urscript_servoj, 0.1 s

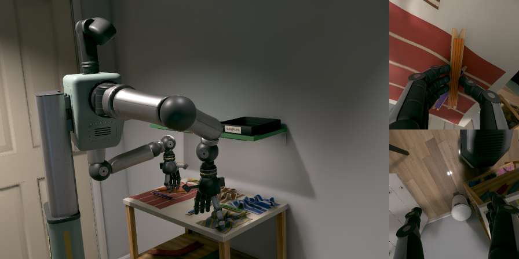R joints 85 78 -109 126 -71 -15 47, 348 -368 148, 0 0 -100, 0 100 0, 126, tips 0 -75 145, 23 74 147, 0 74 147, -23 74 147. L joints -4 -5 9 110 -12 -106 46, 431 255 56, 0 -1 -100, -73 -69 1, 16, tips 0 18 145, 23 -16 146, 0 -16 146, -23 -16 146. Torso joints 836. Base. Camera -218 -1583 701, 39 90 -18, 91 -41 -6
servoj([1.4848, 1.3550, -1.8963, 2.2062, -1.2443, -0.2538, 0.8127]) # right
rq_move(0) # right
set_thumb([0.000, -0.075, 0.145]) # right
set_index([0.023, 0.074, 0.147]) # right
set_middle([0.000, 0.074, 0.147]) # right
set_ring([-0.023, 0.074, 0.147]) # right
servoj([-0.0623, -0.0792, 0.1589, 1.9157, -0.2166, -1.8475, 0.8019]) # left
rq_move(223) # left
set_thumb([0.000, 0.018, 0.145]) # left
set_index([0.023, -0.016, 0.146]) # left
set_middle([0.000, -0.016, 0.146]) # left
set_ring([-0.023, -0.016, 0.146]) # left
set_torso([0.836])
set_base([0.000, 0.000, 0.0000])

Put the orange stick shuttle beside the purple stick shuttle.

servoj([-0.0560, -0.0874, 0.2265, 1.9154, -0.2662, -1.8527, 0.6413]) # left
rq_move(253) # left
set_thumb([0.000, 0.010, 0.142]) # left
set_index([0.023, -0.012, 0.145]) # left
set_middle([0.000, -0.012, 0.144]) # left
set_ring([-0.023, -0.012, 0.145]) # left
